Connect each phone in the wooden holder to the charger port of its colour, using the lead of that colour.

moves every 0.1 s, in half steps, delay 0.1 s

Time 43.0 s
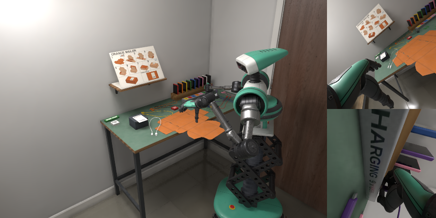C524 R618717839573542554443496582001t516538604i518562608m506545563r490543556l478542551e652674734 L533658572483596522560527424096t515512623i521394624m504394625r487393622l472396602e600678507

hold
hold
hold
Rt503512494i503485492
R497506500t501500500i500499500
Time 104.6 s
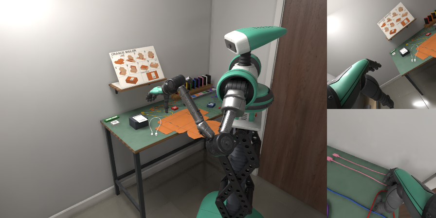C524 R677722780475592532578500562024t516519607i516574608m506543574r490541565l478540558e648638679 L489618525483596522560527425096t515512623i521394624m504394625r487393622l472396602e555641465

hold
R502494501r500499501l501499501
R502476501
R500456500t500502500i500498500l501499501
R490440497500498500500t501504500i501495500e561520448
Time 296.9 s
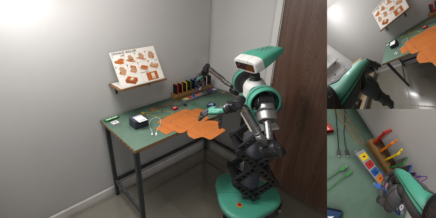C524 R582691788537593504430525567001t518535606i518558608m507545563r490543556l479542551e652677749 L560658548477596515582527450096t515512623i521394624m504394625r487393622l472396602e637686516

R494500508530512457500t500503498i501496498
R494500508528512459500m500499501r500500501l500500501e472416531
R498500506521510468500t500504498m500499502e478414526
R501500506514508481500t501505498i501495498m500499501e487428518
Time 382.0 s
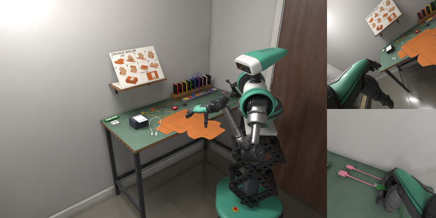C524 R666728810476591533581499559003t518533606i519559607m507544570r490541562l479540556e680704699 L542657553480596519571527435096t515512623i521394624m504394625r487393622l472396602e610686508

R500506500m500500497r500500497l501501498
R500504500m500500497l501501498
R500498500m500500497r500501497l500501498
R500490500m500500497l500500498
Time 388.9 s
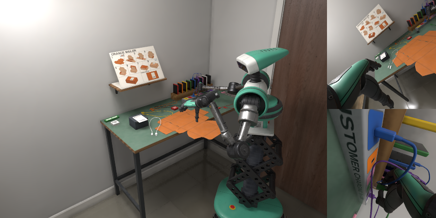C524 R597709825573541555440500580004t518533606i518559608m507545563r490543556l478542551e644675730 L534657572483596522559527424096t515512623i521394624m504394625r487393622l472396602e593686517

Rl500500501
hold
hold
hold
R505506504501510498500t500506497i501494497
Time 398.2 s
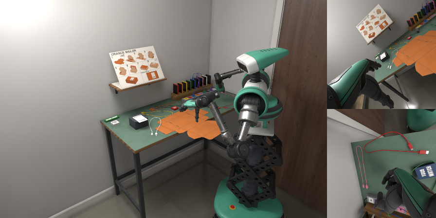C524 R633688779519529594532589466013t517527606i517567608m506543575r490540566l479539560e691630737 L534657572483596522559527424096t515512623i521394624m504394625r487393622l472396602e593686517

R539496472464470465500e518452483
R541494466460472467500
R542494461457472470500
R540494460456472472500
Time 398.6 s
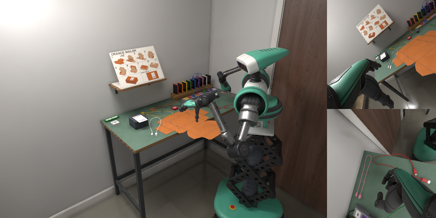C524 R641688771508551585560566454013t517527606i517567608m506543575r490540566l479539560e695619732 L534657572483596522559527424096t515512623i521394624m504394625r487393622l472396602e594686517

R540496460454472471500
R540496460456472469500
R539496462456474469500
R539496462456474469500
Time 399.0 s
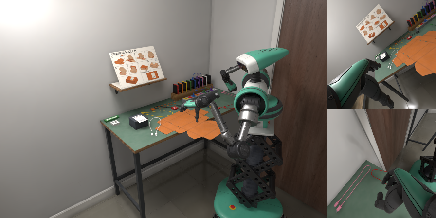C524 R649688762506575566581535452013t517527606i517567608m506543575r490540566l479539560e698612728 L534657572483596522559527424096t515512623i521394624m504394625r487393622l472396602e594686517

R539498462454472471500
R536498465458474473500e492472487
R529498472467480478500e487472490
R518498479476486482500
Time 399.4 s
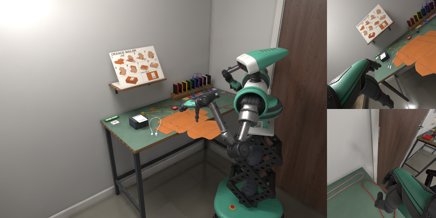C524 R657688754512589543592506462013t517527606i517567608m506543575r490540566l479539560e697607725 L534657572483596522559527424096t515512623i521394624m504394625r487393622l472396602e593686517

R510500490487492490500
R504500498
hold
hold
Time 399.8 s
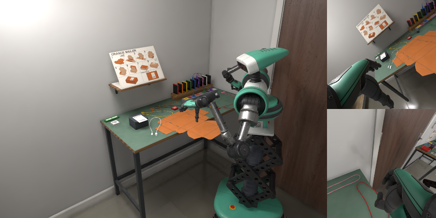C524 R658688752514591538594500466013t517527606i517567608m506543575r490540566l479539560e697606725 L534657573483596522559527424096t515512623i521394624m504394625r487393622l472396602e594686517

hold
B499497506
B498492517
B497486531
B496481543
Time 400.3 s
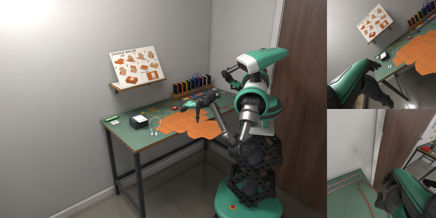C524 R655688753513591539595500469013t517527606i517567608m506543575r490540566l479539560e693606730 L536657570483596521562527426096t515512623i521394624m504394625r487393622l472396602e600686517

B494476553
B494472562
B493469569
B493466575
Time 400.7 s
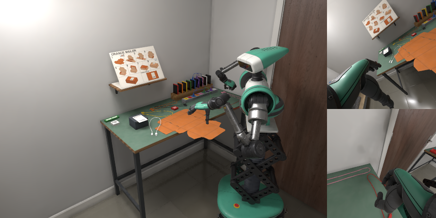C524 R639688761506591541599500484013t517527606i517567608m506543575r490540566l479539560e679606745 L551657561479596518573528437096t515512623i521394624m504394625r487393622l472396602e624686519

B493465578
B493464579
B493465578
R498500499 B493466575
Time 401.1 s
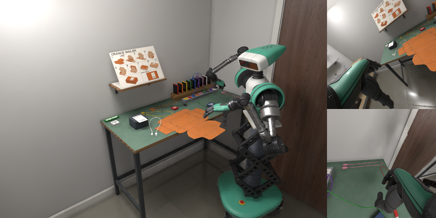C524 R614688767497591541600500507013t517527606i517567608m506543575r490540566l479539560e657606761 L574657552476596513585528456096t515512623i521394624m504394625r487393622l472396602e655686528

B494469569
B494472561
B495476553
B496481542
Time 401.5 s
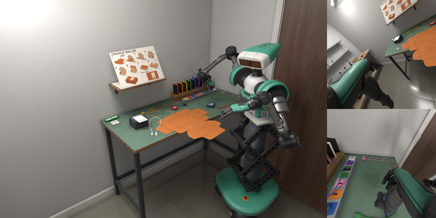C524 R591689768489591540596500526013t517527606i517567608m506543575r490540566l479539560e636606769 L595657550474596508592527473096t515512623i521394624m504394625r487393622l472396602e678686540

B497487530
B498492518
hold
hold
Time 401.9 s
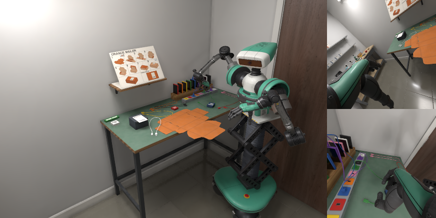C524 R582689767486591539594500534013t517527606i517567608m506543575r490540566l479539560e629606771 L603657549473596506594527481096t515512623i521394624m504394625r487393622l472396602e685686545

hold
hold
hold
R502528501
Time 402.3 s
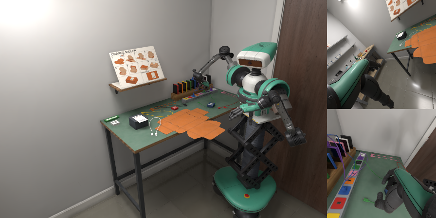C524 R582688766486591539594500534013t517527606i517567608m506543575r490540566l479539560e629606771 L603657549473596506594527480096t515512623i521394624m504394625r487393622l472396602e684686545

R502556501500502500500
R500578500
R497588500497502500500
R494588498
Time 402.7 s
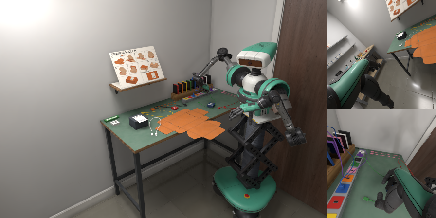C524 R583701767487591539594500533013t517527606i517567608m506543575r490540566l479539560e623614773 L603657549473596506594527480096t515512623i521394624m504394625r487393622l472396602e684686545

R490582497
R488572496
R487564498
R491546498
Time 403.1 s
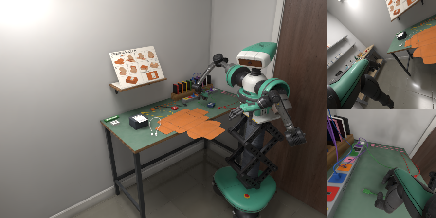C524 R581718766487592538595500532013t517527606i517567608m506543575r490540566l479539560e617628776 L603657549473596506594527480096t515512623i521394624m504394625r487393622l472396602e684686545

R496530499
R498512499
hold
hold
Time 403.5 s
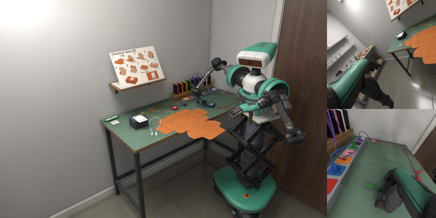C524 R579723766487592538595500533013t517527606i517567608m506543575r490540566l479539560e616632776 L603657549473596506594527480096t515512623i521394624m504394625r487393622l472396602e684686545

R490494523500498500500
R482492544501494498500
R480496550501492498500
R485506544500492500500
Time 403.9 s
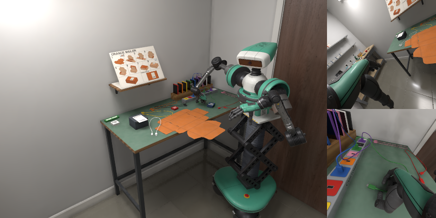C524 R577723772486591538594499535013t517527606i517567608m506543575r490540566l479539560e616630776 L603657549473596506594527480096t515512623i521394624m504394625r487393622l472396602e684686545

R491518526
R497526508
R500524500
R500516500
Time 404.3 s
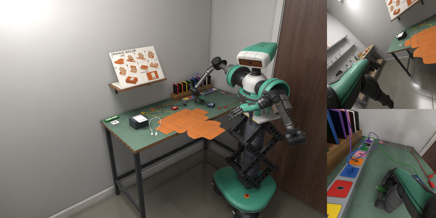C524 R575727776485592537593500538013t517527606i517567608m506543575r490540566l479539560e616632776 L603657549473596506594527480096t515512623i521394624m504394625r487393622l472396602e684686545

hold
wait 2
R500504500t500502500i500497500
Ri500498499m500500499
Rt500505498i500495498m500500497r500501498l500500498
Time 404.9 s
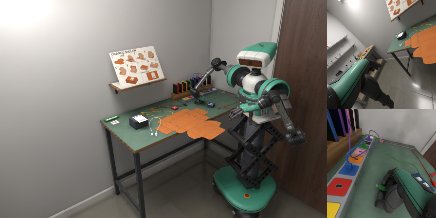C524 R575728776485591538593500538013t518527606i518567608m506543575r490540566l479539560e616633776 L603657549473596506594527480096t515512623i521394624m504394625r487393622l472396602e684686545

Rt500508497i501493497r500500497l501500497
R502504501t500507498m500500497
Rt500505499m500500497r500500497l501501497
Rt500503500i500498500m500500497r500500497
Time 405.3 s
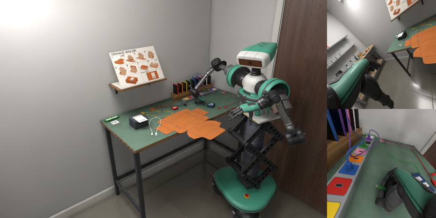C524 R575728776485592537593500538003t518534604i518560605m506543571r490540563l479539557e616633776 L603657549473596506594527480096t515512623i521394624m504394625r487393622l472396602e684686545

Rt500503500i500497500m500500497l500500498
Rt500504500m500500497r500500497l500500498
Rt500505499i501496499m500500497l500500498
Ri501495499m500500497r500501497l500501498
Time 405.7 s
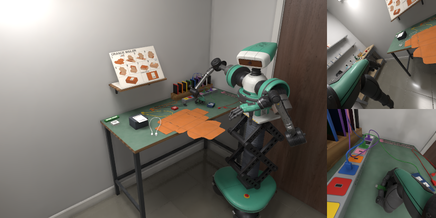C524 R575728776485591537593500538001t518535605i518560606m506543567r490540560l479540554e616633776 L603657549473596506594527480096t515512623i521394624m504394625r487393622l472396602e684686545

Rt500505498m500500497l500501498
Rm500501498r500501498
Rt500506498m500501498
Rr500501499l500501499
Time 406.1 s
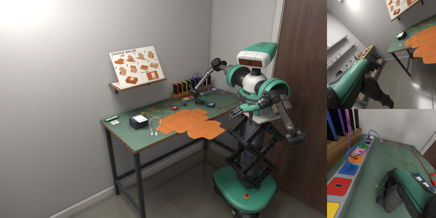C524 R575728776485591538593500538002t518535605i519559607m507544563r490542557l478542551e616633776 L603657549473596506594527480096t515512623i521394624m504394625r487393622l472396602e684686545

hold
hold
R500500500i501495498m500501500r499501499
hold
hold
hold
R500500500
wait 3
Rt500504498i500496498
Rt500501500i500499500
Rt500499500i500501500
